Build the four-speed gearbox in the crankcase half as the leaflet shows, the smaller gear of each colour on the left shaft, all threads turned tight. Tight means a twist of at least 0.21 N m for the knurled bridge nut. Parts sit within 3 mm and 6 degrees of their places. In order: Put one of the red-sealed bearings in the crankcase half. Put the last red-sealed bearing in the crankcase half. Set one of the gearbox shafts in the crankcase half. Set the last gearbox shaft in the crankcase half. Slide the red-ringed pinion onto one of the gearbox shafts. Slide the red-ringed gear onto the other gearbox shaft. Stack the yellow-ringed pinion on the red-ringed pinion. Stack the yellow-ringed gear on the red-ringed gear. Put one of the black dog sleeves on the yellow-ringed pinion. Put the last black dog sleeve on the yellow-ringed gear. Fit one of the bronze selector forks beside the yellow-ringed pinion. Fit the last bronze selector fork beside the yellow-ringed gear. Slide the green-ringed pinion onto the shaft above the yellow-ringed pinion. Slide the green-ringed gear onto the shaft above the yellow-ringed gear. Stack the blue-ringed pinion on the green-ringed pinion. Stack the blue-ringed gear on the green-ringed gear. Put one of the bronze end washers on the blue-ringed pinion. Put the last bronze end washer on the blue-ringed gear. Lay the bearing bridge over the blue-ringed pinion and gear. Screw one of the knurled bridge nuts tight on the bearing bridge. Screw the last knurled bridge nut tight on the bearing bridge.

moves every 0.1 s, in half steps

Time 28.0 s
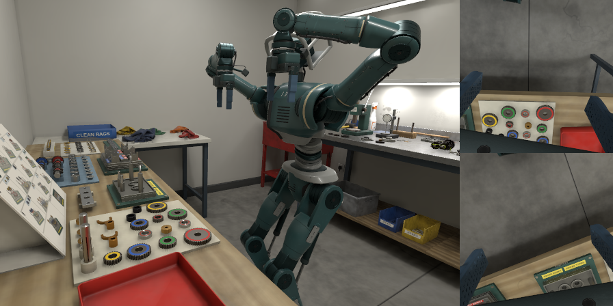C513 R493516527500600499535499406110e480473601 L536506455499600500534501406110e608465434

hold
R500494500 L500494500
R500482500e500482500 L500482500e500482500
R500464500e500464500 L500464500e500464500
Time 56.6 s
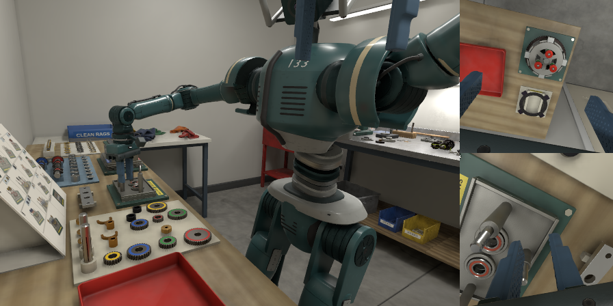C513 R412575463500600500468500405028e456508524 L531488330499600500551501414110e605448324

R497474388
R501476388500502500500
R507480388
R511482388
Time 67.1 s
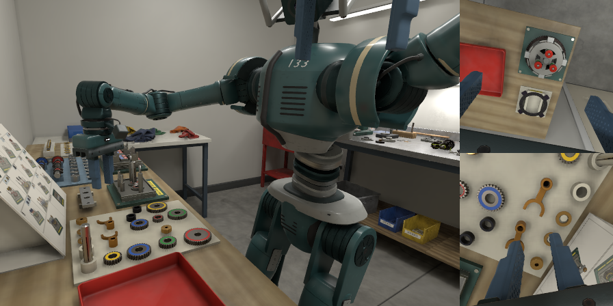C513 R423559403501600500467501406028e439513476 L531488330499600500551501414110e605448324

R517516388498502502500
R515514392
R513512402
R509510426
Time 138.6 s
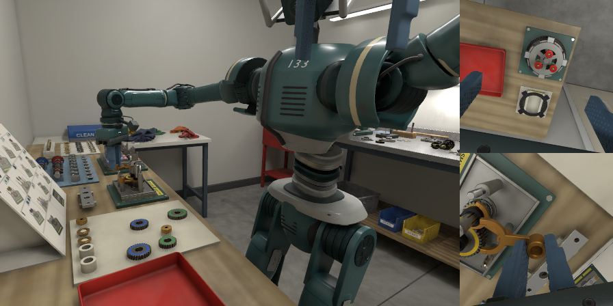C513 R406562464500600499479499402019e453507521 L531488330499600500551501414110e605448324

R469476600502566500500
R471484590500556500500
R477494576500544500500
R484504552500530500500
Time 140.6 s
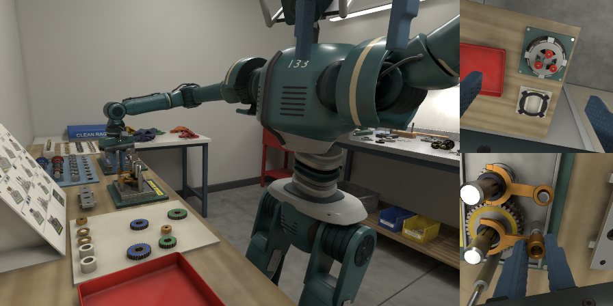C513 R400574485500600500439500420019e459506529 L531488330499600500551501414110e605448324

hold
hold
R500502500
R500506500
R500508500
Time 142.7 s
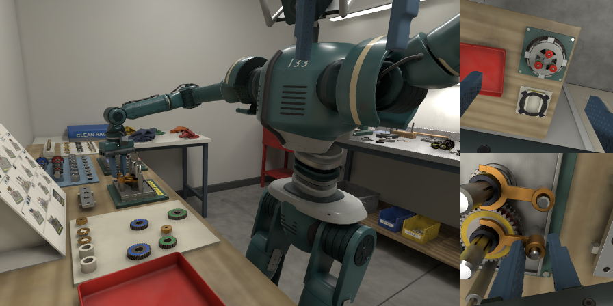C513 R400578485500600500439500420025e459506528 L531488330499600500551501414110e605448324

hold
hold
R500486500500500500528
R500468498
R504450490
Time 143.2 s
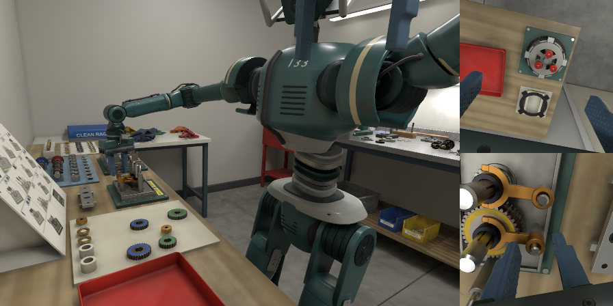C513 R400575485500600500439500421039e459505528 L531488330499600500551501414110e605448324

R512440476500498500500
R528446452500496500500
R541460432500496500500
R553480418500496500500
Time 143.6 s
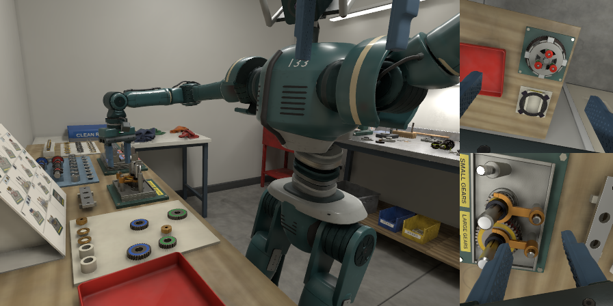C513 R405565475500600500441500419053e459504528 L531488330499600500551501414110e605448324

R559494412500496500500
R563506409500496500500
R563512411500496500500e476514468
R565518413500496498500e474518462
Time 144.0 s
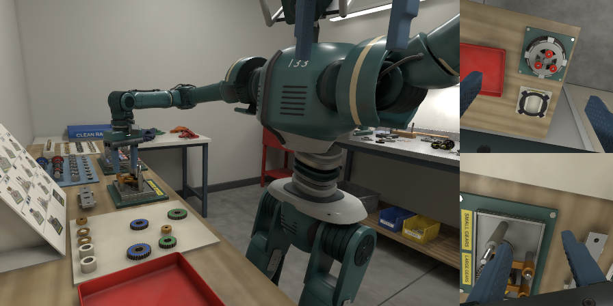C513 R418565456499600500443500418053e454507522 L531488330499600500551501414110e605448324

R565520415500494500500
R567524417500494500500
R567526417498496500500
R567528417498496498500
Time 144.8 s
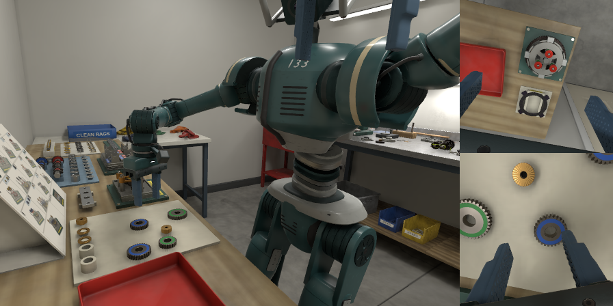C513 R446576420500600500449500414053e444522495 L531488330499600500551501414110e605448324

R565532421500496500500
R563532425498496500500
R557530432498496500500
R542522448
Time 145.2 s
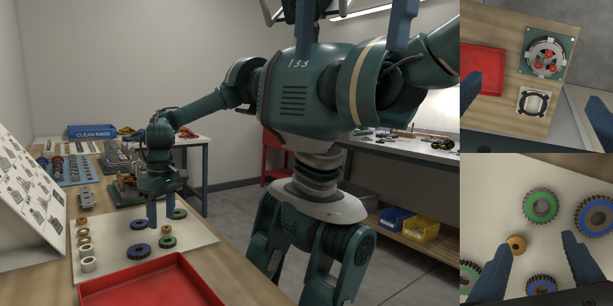C513 R460583404500600500452500412053e445529478 L531488330499600500551501414110e605448324

R526514468
R512508486
hold
R500500500
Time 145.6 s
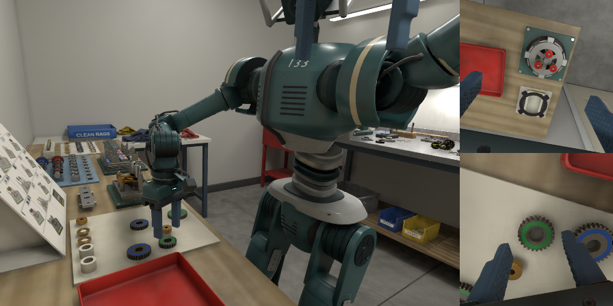C513 R463585399500600499452499412053e446532473 L531488330499600500551501414110e605448324

hold
R500502500
R500510500
R500522500
R500530500
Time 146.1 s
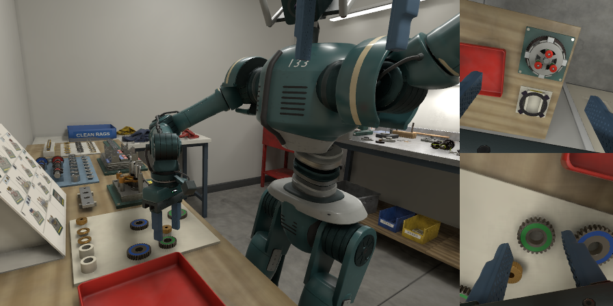C513 R464587399500600499452499412053e446532473 L531488330499600500551501414110e605448324

R500532500
R500526500
R500516500500500500460
R500506498500500500460
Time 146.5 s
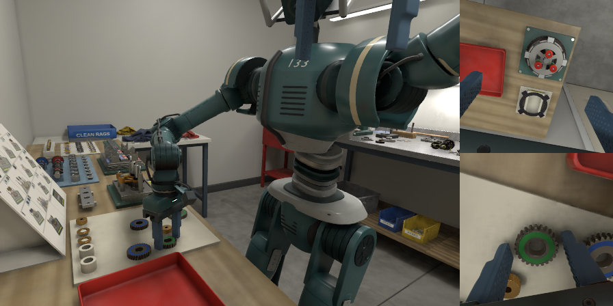C513 R464593399500600499452500412053e448535473 L531488330499600500551501414110e605448324

R500502498500500500460
hold
R500500500500500500460
R500500500500500500460
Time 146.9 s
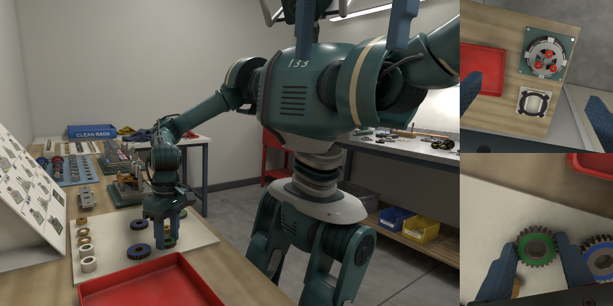C513 R464593399500600499452500412041e448535473 L531488330499600500551501414110e605448324

R500500500500500500490
R500500500500500500490
R500500500500500500490
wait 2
R496488506
R492476514e490482514
R480462534e484472536
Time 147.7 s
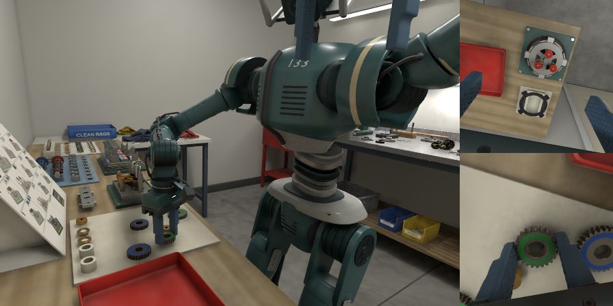C513 R462590401500600499452499412041e447533475 L531488330499600500551501414110e605448324

R468452556e485466560
R459450574e489462578
R455450580
R453454584
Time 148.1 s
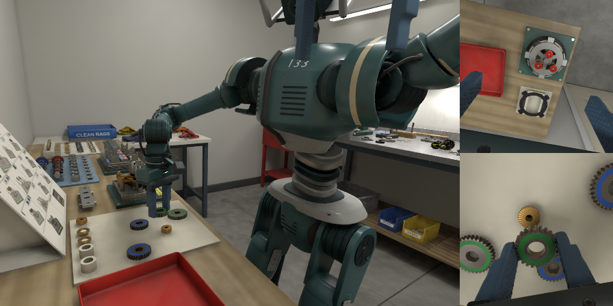C513 R453579417500600499452499412041e445525490 L531488330499600500551501414110e605448324

R453456584
R453458584
R453458584
R451460584
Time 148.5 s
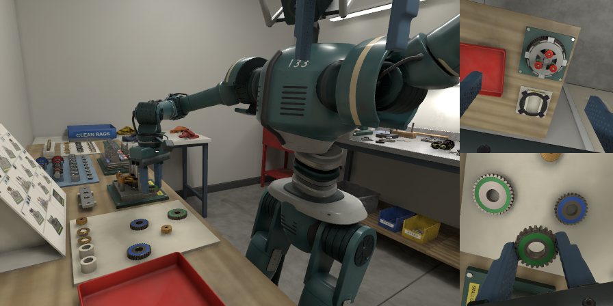C513 R443570436500600499452499412041e448516509 L531488330499600500551501414110e605448324

R451464586
R451466586
R449466586
R449468586
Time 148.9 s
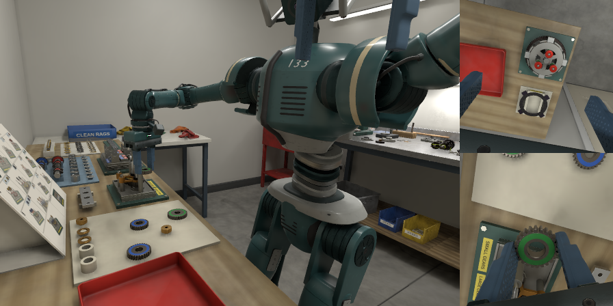C513 R432562454500600499452499412041e456507524 L531488330499600500551501414110e605448324

R449472588
R449476590
R449482588
R455494578
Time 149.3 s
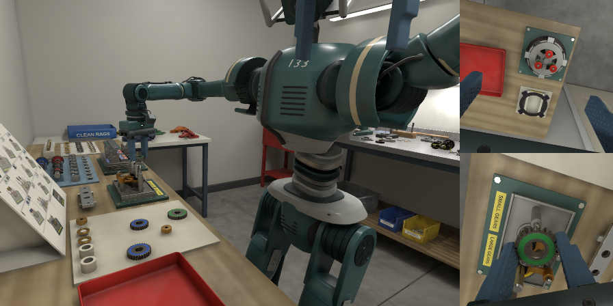C513 R421558474499600500452499412041e465499534 L531488330499600500551501414110e605448324

R463508564
R476518540
R488522520
R496516506
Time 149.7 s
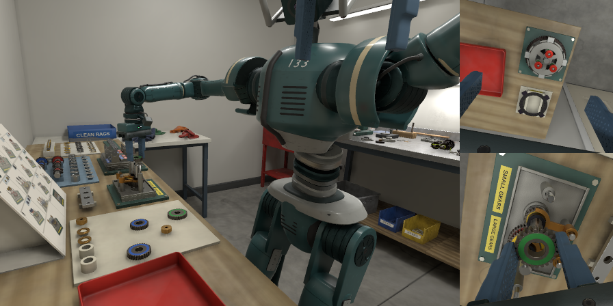C513 R417562481500600500452500412041e468498537 L531488330499600500551501414110e605448324

hold
hold
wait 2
R500508500
R500516498
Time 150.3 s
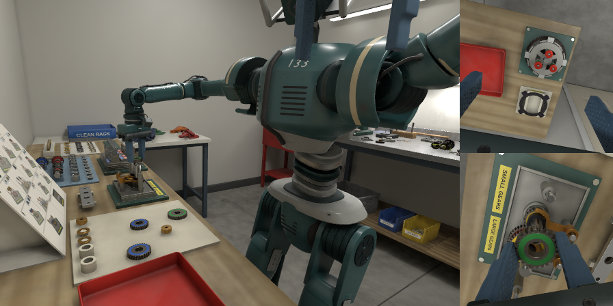C513 R417562481499600500452500412041e468498537 L531488330499600500551501414110e605448324

R500520498
R502524500
R502532500
R500538500
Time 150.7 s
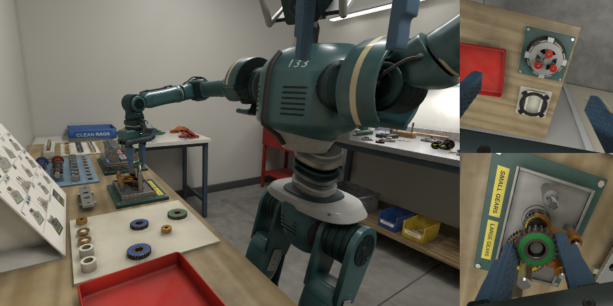C513 R417568481499600500452500412041e467499536 L531488330499600500551501414110e605448324

R500540500
R500536500
R500526500
R500516500
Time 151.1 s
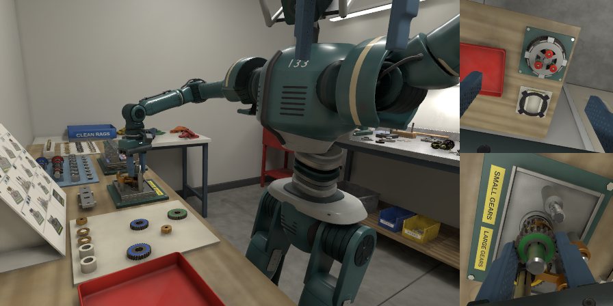C513 R417575481499600500452500412041e466501535 L531488330499600500551501414110e605448324

hold
hold
hold
R500500500500500500510
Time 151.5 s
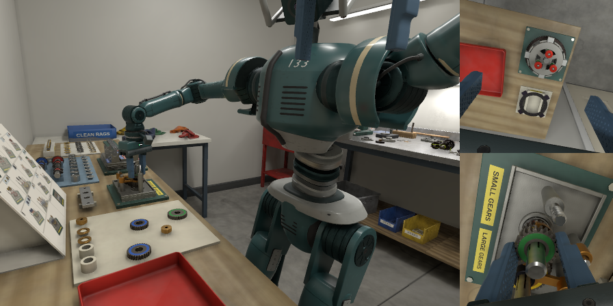C513 R417576481499600500452500412041e466501535 L531488330499600500551501414110e605448324

R500500500500500500507
hold
hold
hold
hold
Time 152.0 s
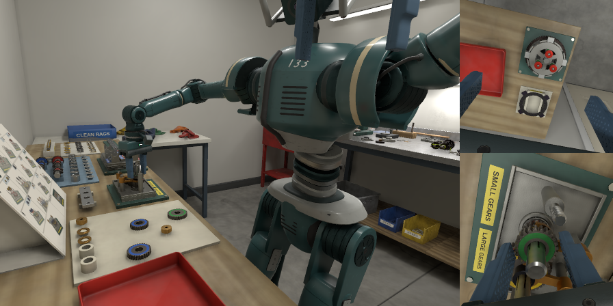C513 R417576481499600500452500412048e466501535 L531488330499600500551501414110e605448324

R500488500500500500520
R502478498
R514476488
R528484474500498500500
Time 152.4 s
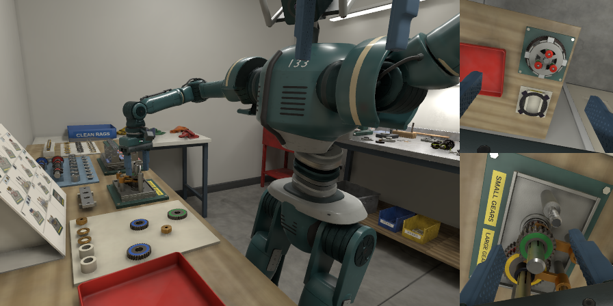C513 R419572479499600500452500412068e466500536 L531488330499600500551501414110e605448324

R548496456
R563506439500498500500
R573516433500498500500
R575522431500498500500e478518480
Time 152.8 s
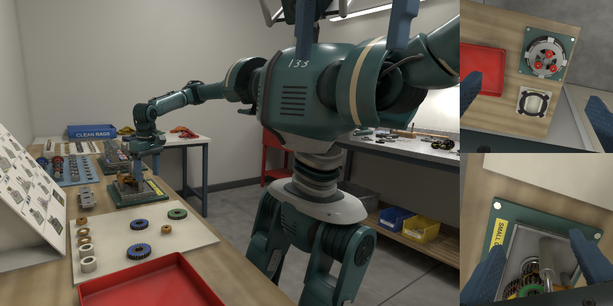C513 R433574466499600500454500411068e464502534 L531488330499600500551501414110e605448324

R575524429500498500500
R575524429500496500500
R575528431
R573528431
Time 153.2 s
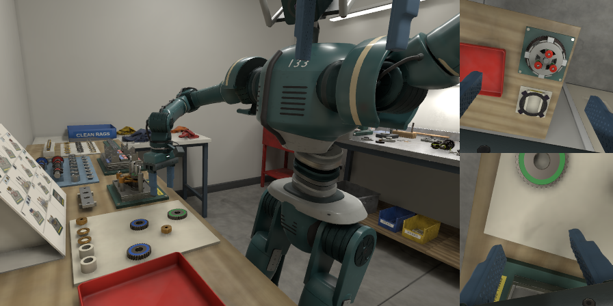C513 R449580451499600500456500410068e458510526 L531488330499600500551501414110e605448324

R569526433498498500500
R563524439498496500500
R548518456
R530512474
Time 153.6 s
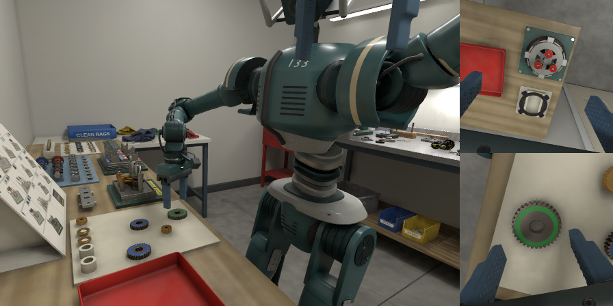C513 R461584440499600499457499410068e453520515 L531488330499600500551501414110e605448324

R514506488
hold
hold
hold
hold
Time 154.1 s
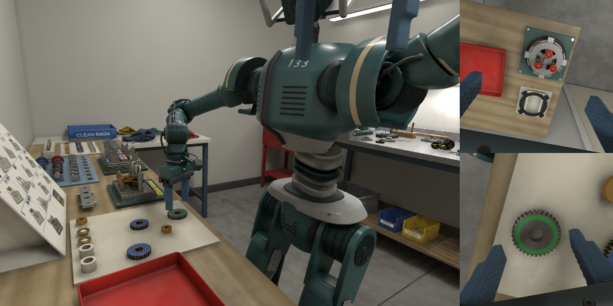C513 R462585439499600499457499410068e452521513 L531488330499600500551501414110e605448324

R500510500e498498498
R500522500e498500496
R498532500
R500534500
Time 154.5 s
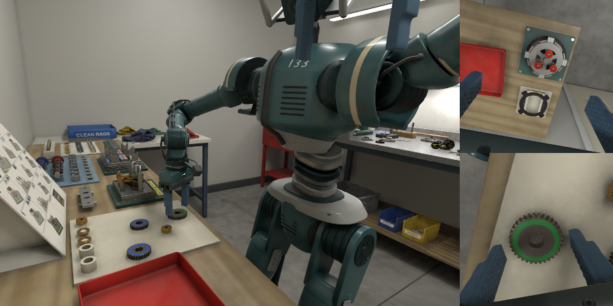C513 R461590439499600499457499410068e452522513 L531488330499600500551501414110e605448324

R500526500
R500516500500500500460
R500508500500500500460
R500502500500500500460
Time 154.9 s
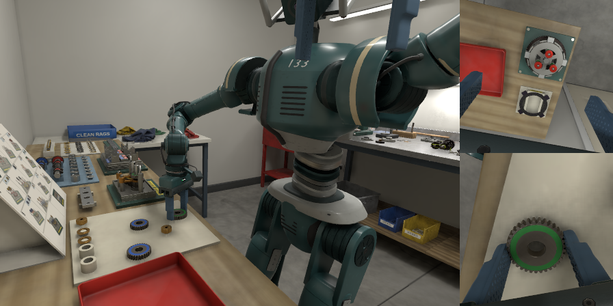C513 R461593439499600499457499410057e453524512 L531488330499600500551501414110e605448324

R500500500500500500460
R500500500500500500490
R500500500500500500490
R500500500500500500490
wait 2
R500484500
R498466504
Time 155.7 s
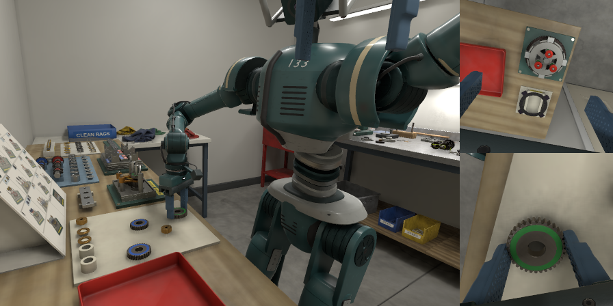C513 R461591439499600499457499410056e453523513 L531488330499600500551501414110e605448324

R488438512
R478416524
R462410538
R450418552502498500500
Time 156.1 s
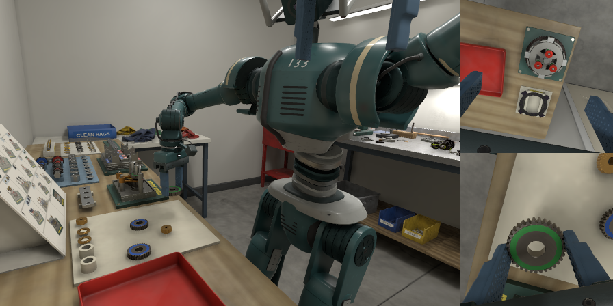C513 R455574445499600499457499410056e454514519 L531488330499600500551501414110e605448324

R439432565
R431444571500498500500
R427456575
R425464577500498500500
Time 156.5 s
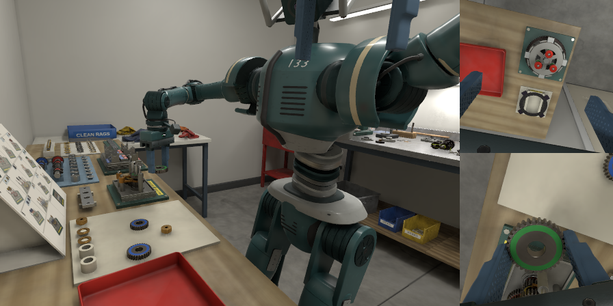C513 R441563461499600500458499409056e462502532 L531488330499600500551501414110e605448324

R423472579
R421478579
R419484581
R421490581500498500500
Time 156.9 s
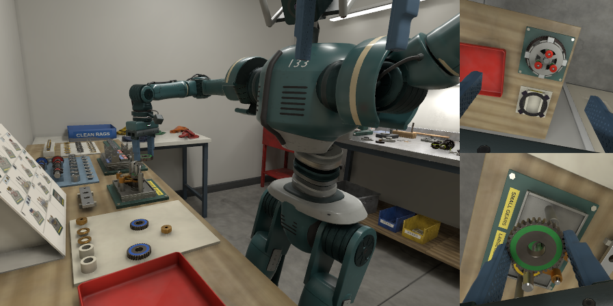C513 R424558478499600500459499409056e469496538 L531488330499600500551501414110e605448324

R425500577
R431508571502498502500
R450516548
R472518526
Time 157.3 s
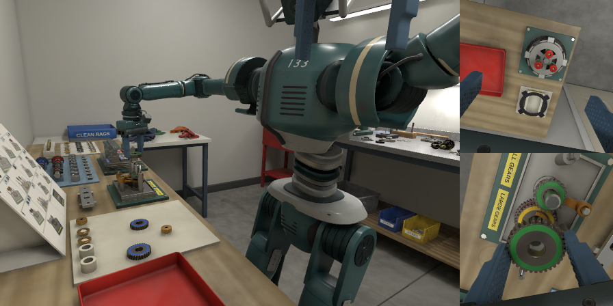C513 R411561491499600500460500408056e470496538 L531488330499600500551501414110e605448324

R488512510
hold
hold
hold
R500508500
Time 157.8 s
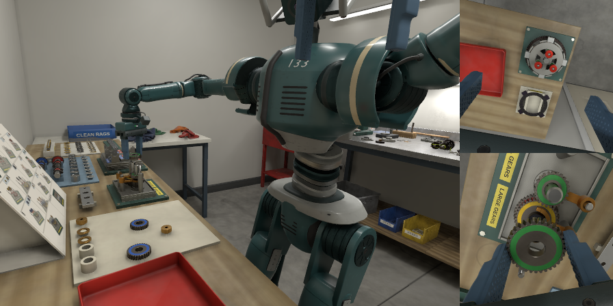C513 R410562492499600501460500408056e470496538 L531488330499600500551501414110e605448324

R500518500
R500522500
R500522500
R500530500
